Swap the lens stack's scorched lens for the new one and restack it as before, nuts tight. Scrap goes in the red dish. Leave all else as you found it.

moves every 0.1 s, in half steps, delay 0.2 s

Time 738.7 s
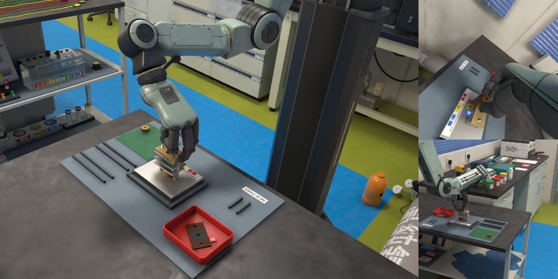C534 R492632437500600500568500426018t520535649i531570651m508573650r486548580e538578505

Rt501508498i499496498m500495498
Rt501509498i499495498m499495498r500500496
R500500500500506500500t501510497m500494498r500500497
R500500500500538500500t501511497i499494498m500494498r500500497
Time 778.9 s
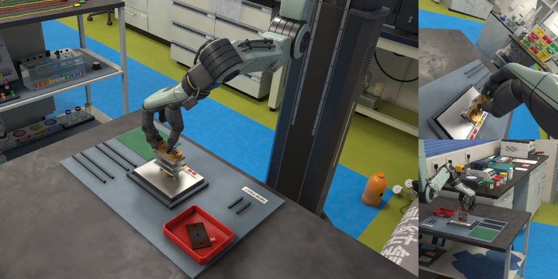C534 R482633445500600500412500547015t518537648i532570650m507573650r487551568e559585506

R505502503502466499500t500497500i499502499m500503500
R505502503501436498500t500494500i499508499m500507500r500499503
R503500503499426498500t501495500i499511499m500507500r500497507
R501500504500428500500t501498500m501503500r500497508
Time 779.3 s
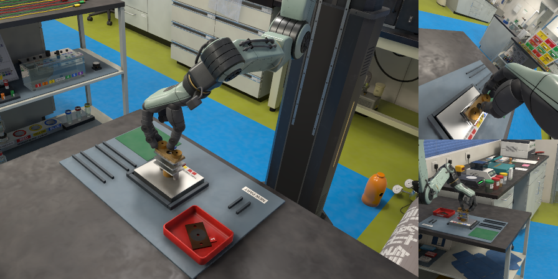C534 R483633445499600500407499538020t518535648i531573650m507575650r487551568e561585509

R501500502500432500500t501500500i500503500r500499507
R502502499500436500500i500499501r500500505
R502502499500440500500
R501502502500442500500t501500500r500500502
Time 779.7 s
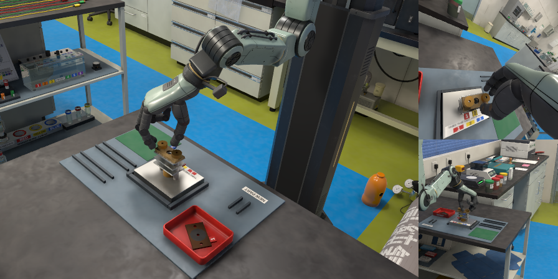C534 R483632446500600500401500485032t518531648i530583649m508581650r487548576e566588520

R501500502500442500500
R501500502500442500500
R498500501498444499500
R498502501498444499500
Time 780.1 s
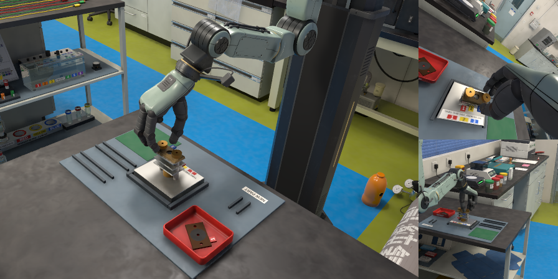C534 R483633446500600501418500443031t519531648i530581650m508581650r487548579e568588524

R500502500500442500500
R500500500500440500500
R501500502500438500500
R498500501500434500500
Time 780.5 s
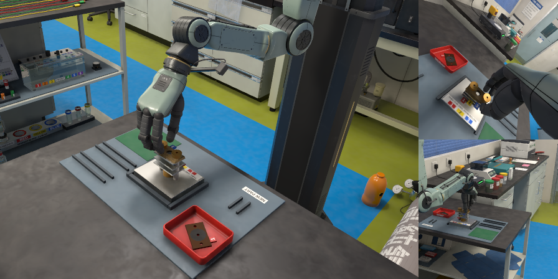C534 R483633446500600500450500413031t519531648i530581650m508581650r487548580e564588523

R498500501501430498500
R498500501501426498500
R498500501502420499500
R498500501502414499500
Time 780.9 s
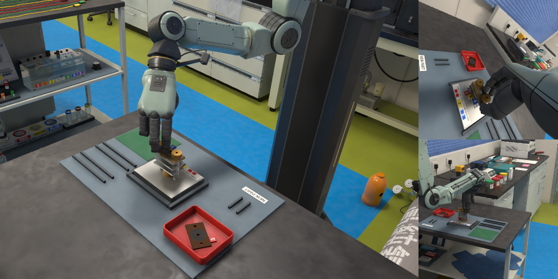C534 R483633446500600500499500400031t519531648i530581650m508581650r487548580e553586518

R500500500501410498500
R500500500501408498500
R500498500502424499500
R500498500502460499500
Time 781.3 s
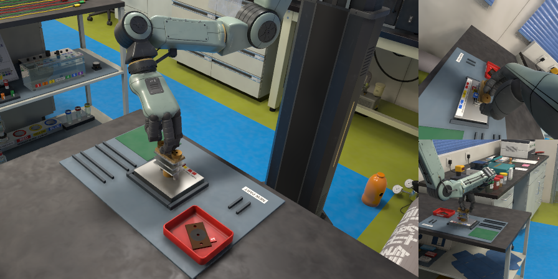C534 R483633446500600500559500420031t519531648i530581650m508581650r487548580e536579509

hold
Rm500502501
R502500499502500499500m500503501
hold
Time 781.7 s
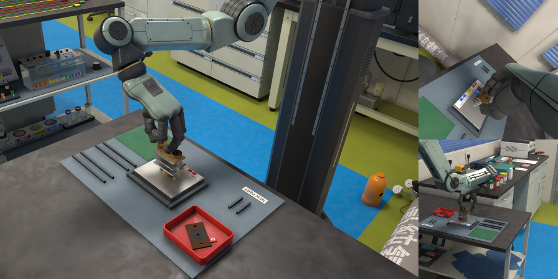C534 R482633446500600499584500445030t519531648i530581650m508579649r487548580e528573503

hold
Rt500501501i501496500m500498501
R503500497t500504501i501494500m500496501
Ri500494500m500495500
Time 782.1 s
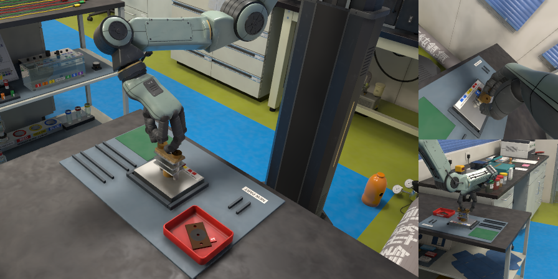C534 R483632446501600500584500445030t519531648i530581650m508579650r487548580e528573502

R500504500t500506500i500494500m500494500
Rt500501500i500494500m500494500
R500500500i500494500m500494500
Rt500500499i500493499m500499499
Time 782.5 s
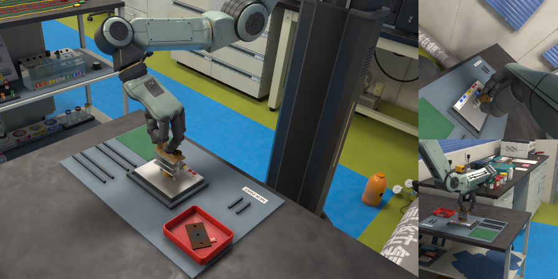C534 R483633446500600500584500445021t519534649i531574650m508574650r487548580e528573502

Rt500504499i500498499m500498499
Rt501512498i499497499m500495498r500500499
Rt501517496i498495498m499492497r500500496
hold
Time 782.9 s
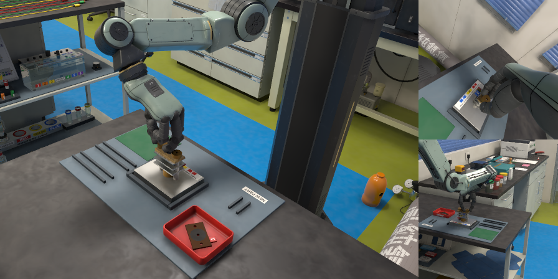C534 R483633446500600500584500445018t519533649i531568650m508572650r487548580e528573502

R500500500500506500500i499494498r500500496
R500500500500538500500t502515496i499493498m500491497r500500497
R500500500501572502500r500500497
R500500500501588502500m500491496r500501497
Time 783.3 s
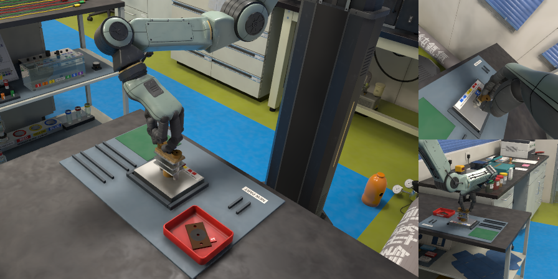C534 R483633446501600500583500444015t519536649i531569650m508571650r487549575e528573503

R500500500498592501500t504517495i498492497m499489495r500501497
R500500500498588501500t504519495r500501497
R498500499501582502500t505519494m499488494r500501497
R498500501501578502500t506519494
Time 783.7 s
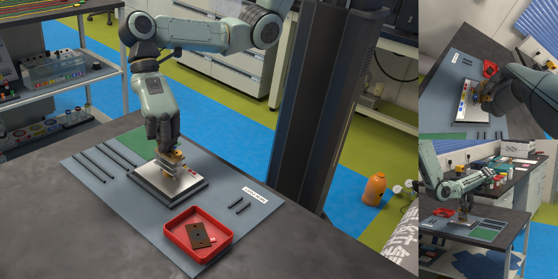C534 R483633446500600501543501410015t517537649i531568650m508572651r487549572e542582513

R498500501499572502500t506516496i498494498m500489496r500501498
R496500501499568502500t504517495i498493497m500487494r500501499
R496500501501566502500m500486494
R497500503501562502500
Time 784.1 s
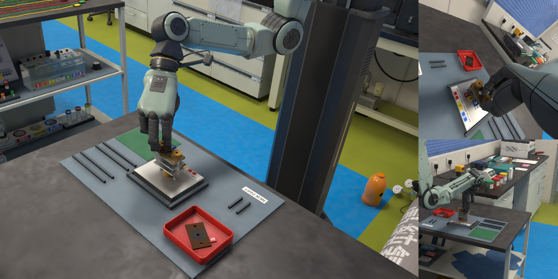C534 R483633445501600500477501403013t520538648i531567650m508573651r487551568e558587520

R497500503501558502500
R497500505501556502500
R497500505500558500500i498494498m498487495
R497500505502558499500m498484493
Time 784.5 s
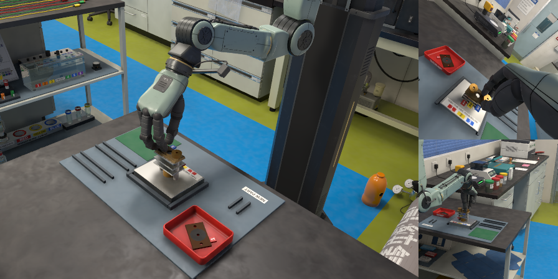C534 R483633445500600500435500424013t519538648i531567649m509574651r487551568e566588523

R498500507502558499500
R498502507502558499500
R499502504502560501500
R499502504502564501500t507517495i498492497
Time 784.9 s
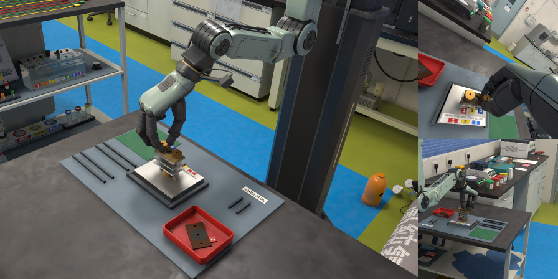C534 R483633445500600499409500458013t518538648i531568650m509573651r487551568e568588523

R499502504504566499500
R500502506503572497500t511518495
R502502508501578498500
R505502509504568499500t504517495i498495498m498484493
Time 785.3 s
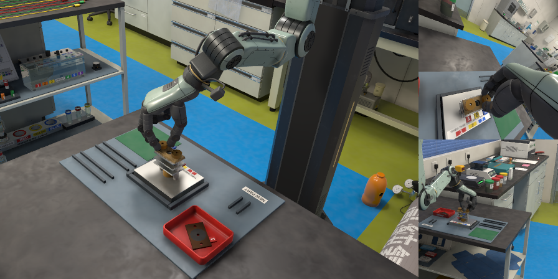C534 R482633445499600499400499497014t515538648i531568650m509573651r487551568e565587517

R504500507504538499500
R504500505
Ri498492497m499487494
hold
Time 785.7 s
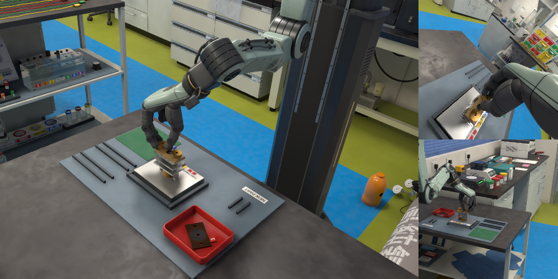C534 R482632445499600499412499547014t520537649i531568650m508572650r487551568e559585507

Rt502511498i499495499m500492497
R502500501t500502500i500499500m500499500
R504500499t500499500i500501500m500501500
R504502499501500498500
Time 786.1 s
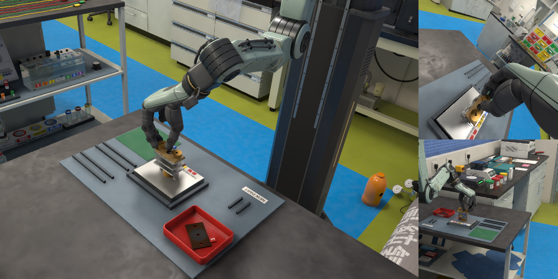C534 R482632445499600499412499547014t520537649i532568650m508572651r487551568e559585506

Rt501499499i499501499m500500499
Rm500500499
R502502501500488500500t500496500i499504500m500503500
R502502501500456500500t500493500i500511500m500508499r500498505
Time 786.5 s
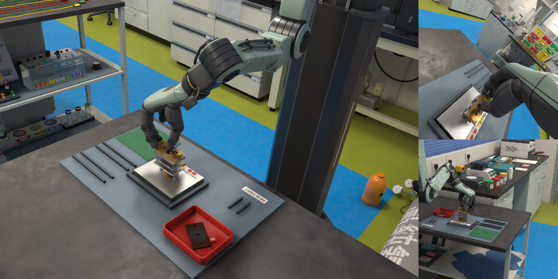C534 R482632445500600500412500547018t520536648i532571650m508575651r487551568e559584506

R502500501500432500500t500495500i499512500m500508499r500499506
R501498502500428500500t500499500i500507500m500504499r500499506
R501498502500432500500i500501500m500499500r500499506
R498500501498434501500i500498500r500499506
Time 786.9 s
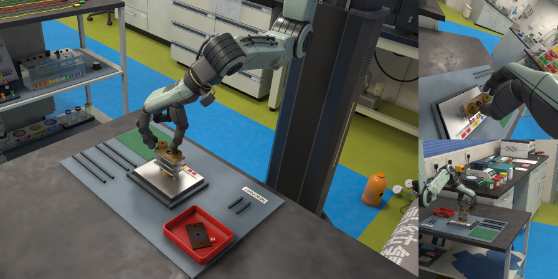C534 R483633445500600501401500513033t520530648i531582650m508583650r487550573e563586513

R498500501498438501500r500499504
R500498500498442501500
R500498500498442501500r500500501
R498498501498444501500
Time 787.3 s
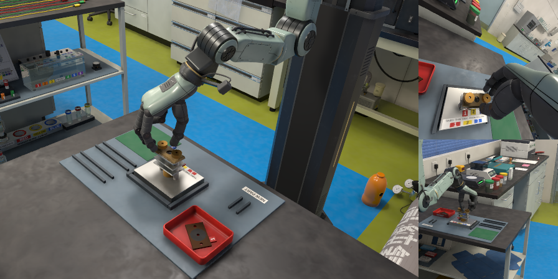C534 R483633445500600501406501465031t520531648i531581650m508581650r487548579e567588522

R499500502500444500500
R500502500500444500500
R500500500498444501500
R498500501500444500500
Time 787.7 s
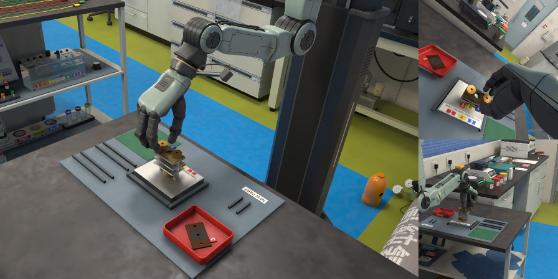C534 R483633446500600501426500432031t520531648i531581650m508581650r487549580e567588524

R499500502499440498500
R498500501499438498500
R498500501500436500500
R500500500500430500500
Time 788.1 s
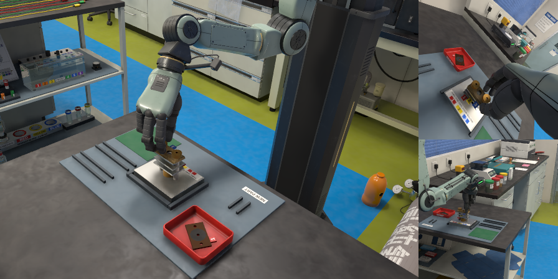C534 R483633446500600500468500405031t520531648i531581650m508581650r487549580e561587521

R498500501502424499500
R498500501502420499500
R498500501501416498500
R498500501501424498500
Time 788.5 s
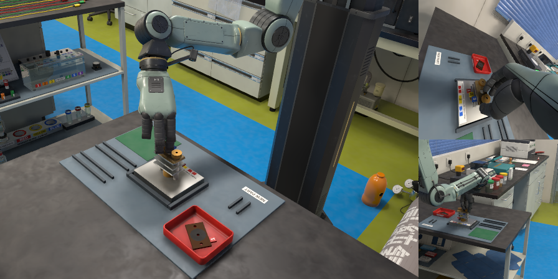C534 R483633446499600500523500403031t520531648i531581650m508581650r487549580e548584516

R500498500502456499500
R502498499
hold
hold
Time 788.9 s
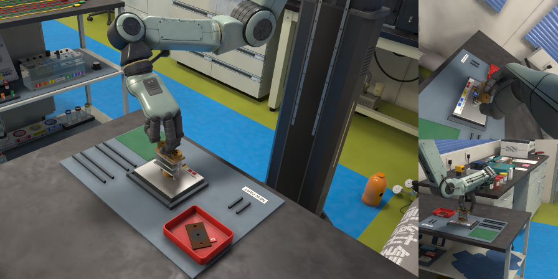C534 R482633446500600500562500422031t520531648i531581650m508581650r487549580e535578508

R500500500t499502500i500498500m500498500
R499500498t499504500i500496500m500495500
R501500498t500504500i500496500
R502502499t500504500i500496500m500495500
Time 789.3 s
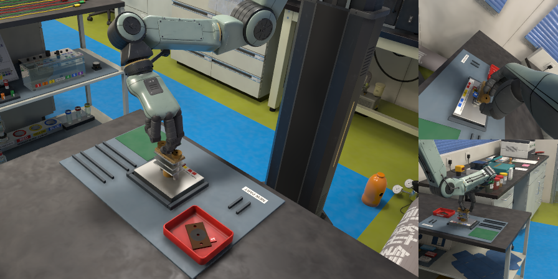C534 R482632446500600500562500422028t519532648i531580650m508580650r487549580e535578508

Rt500499500i500496500m500495500
Ri500496500m500495500
Ri500496500m500495500
Ri500496500m500500499
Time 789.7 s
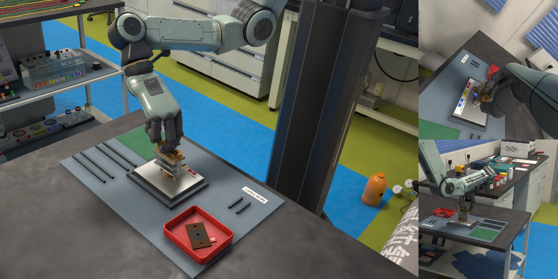C534 R483633445500600500562500421021t519534649i531574650m508573650r487549580e535578508

Ri500496500m500501499
Ri500495500
Rt501506499i499498499m500496499r500500499
R500500500499506498500t501511498i499496498m500494499r500500496
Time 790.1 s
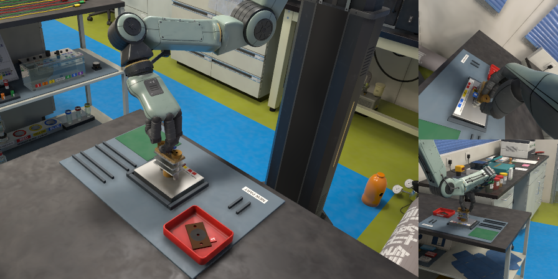C534 R483633445500600500562500421020t519533649i531571650m508573650r487549580e535578508

R500500500500538500500t501509498i499497498
R498500501500570500500t501510497i499496498m500495498r500500496
R500498500498582501500t502511497i499495498m499494497r500500497
R500498500499582502500t503511497i499494498r500500497
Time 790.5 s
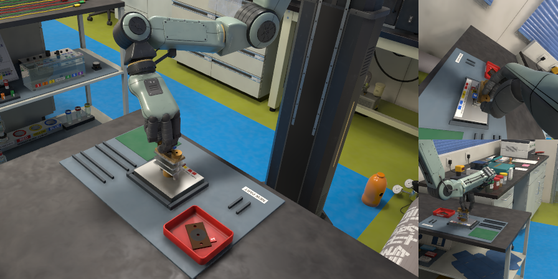C534 R483633445500600501545501411015t518536648i531570649m508571650r487549576e538579510

R499498498501578502500t505510498i499495499r500501497
R498500499500572500500t507512498m500492497r500501497
R502500499498566501500t508514497i498493498m500492497r500501497
R504500499501564502500t509516496i498491497r500501497
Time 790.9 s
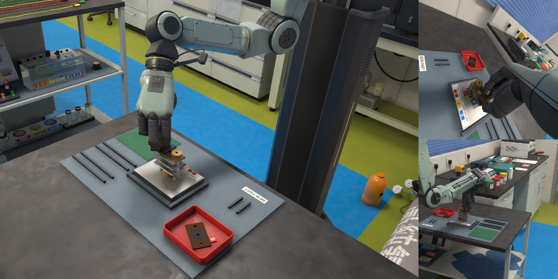C534 R482633445501600501486501401015t515536648i531570650m507570649r487549572e553586518

R504500499501562502500r500501497
R502500499501558502500i498492497r500501498
R500502500500556500500m500491496r500501499
R498502501500558500500
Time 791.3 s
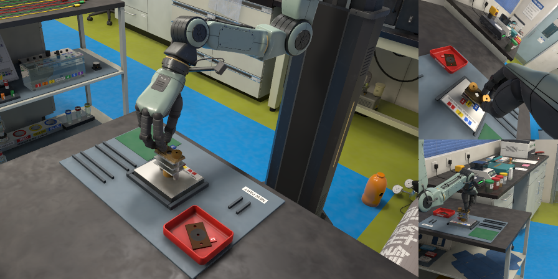C534 R483632445501600500446500416014t517537648i531569650m508571650r487551569e564588522

R498502501500558500500
R502502499500556500500t510516496
R503502497500556500500
R501504498502560499500
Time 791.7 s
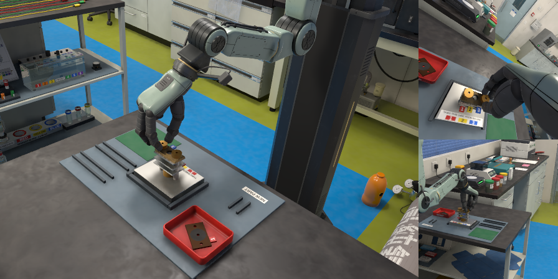C534 R482632446500600499413500451014t515537648i531570650m508570649r487551568e567588523

R500504500502564499500
R500504500502564499500
R501504502502568499500
R501506504501574498500t505515495m498486494
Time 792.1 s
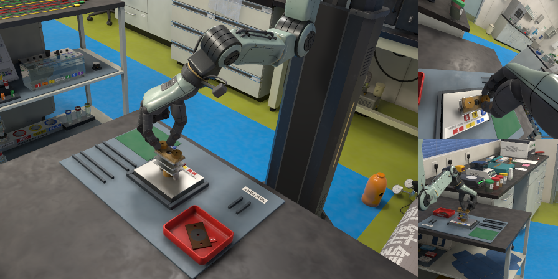C534 R482632445500600499401500488014t517537648i531568649m509572650r487551568e566588519

R504508505503572497500t502512496i499497499
R503508503503546497500t502507498i500501501m499489496r500500501
R504512501503516497500t497501500m500494498r500499502
hold
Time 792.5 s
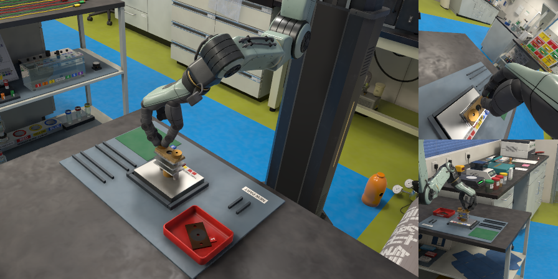C534 R482631445499600499410500544004t523544646i530564648m507570650r487551568e560585508

Rt498503500i500499500m500494498r500499502
hold
Rt497496501i501507501m500501499r500499503
R502516501t497482502i502520502m501515500r500499506
R502514501t497473502i501524501m500523500r500499507
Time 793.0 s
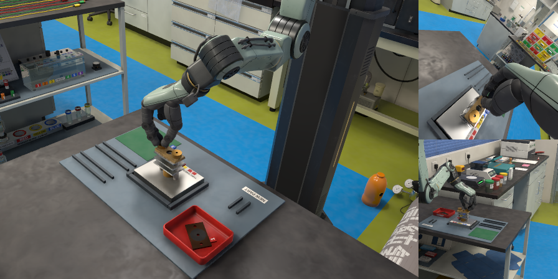C534 R482631445499600499412500547004t523545647i530565649m508571650r487550570e559584506

Rt497470502i500523500m500521500r500499507
hold
Rt499485501
R506500498t499485501
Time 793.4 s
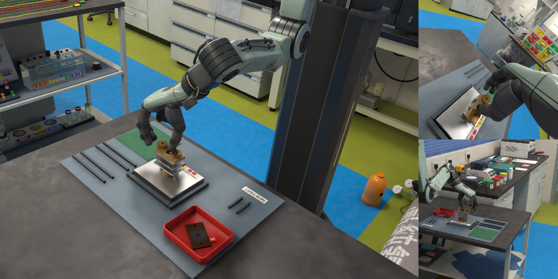C534 R482633446500600500412500547045t520527648i531589650m508592650r487549578e559585506

R508498498t499484501
R508482498t498483501
R508460498499496498500t498481501
R518442505499482498500t498482500
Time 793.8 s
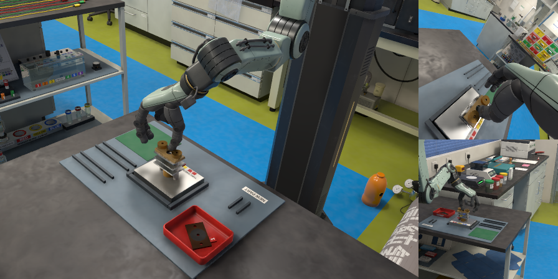C534 R481632446499600500412500547052t521524648i531596650m508595650r487548580e559585506

R526436520502466499500t501498500
R534446534500448500500t501508500
R543458542499436498500t501510500
R548470545501430498500
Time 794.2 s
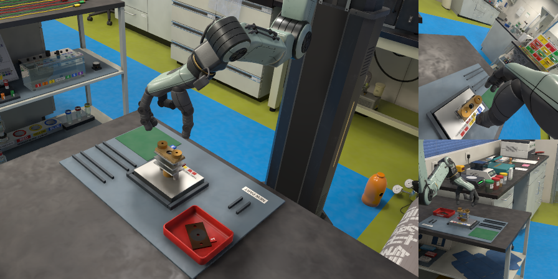C534 R485621447499600500406499535071t518506649i531596650m508595650r487548580e562586510

R547480543500430500500
R544488540500432500500
R542496538500438500500t500501500
R534504532499450498500
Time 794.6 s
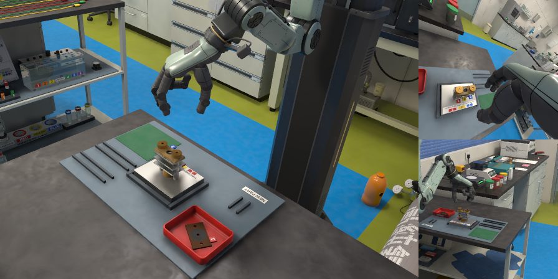C534 R495614457500600500401500484061t519516649i531596650m508595650r487548580e573589528

R522510519499468498500
R511512509500484500500
hold
hold
